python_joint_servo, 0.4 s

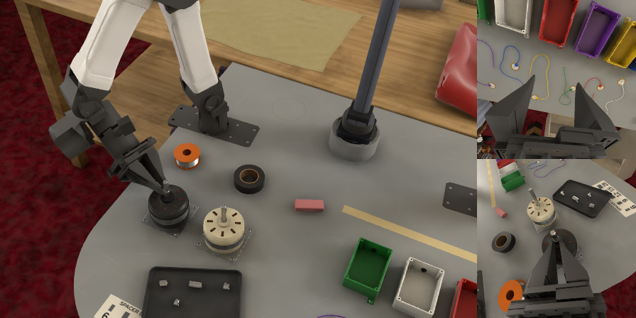R joints -36 10 134 56 36 67, 311 -283 74, 31 77 -55, 92 -39 -2, 11. L joints 0 27 72 83 89 2, 398 294 119, -3 -1 -100, -3 100 -1, 75. Camera 791 61 785, -62 -26 -74, -39 92 1
right.servo_j([-0.629, 0.172, 2.346, 0.972, 0.627, 1.169])
right.gripper.move(0.011)
left.servo_j([0.007, 0.466, 1.261, 1.446, 1.557, 0.032])
left.gripper.move(0.075)

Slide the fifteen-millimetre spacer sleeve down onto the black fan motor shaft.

right.servo_j([-0.631, 0.178, 2.347, 0.971, 0.630, 1.169])
right.gripper.move(0.033)
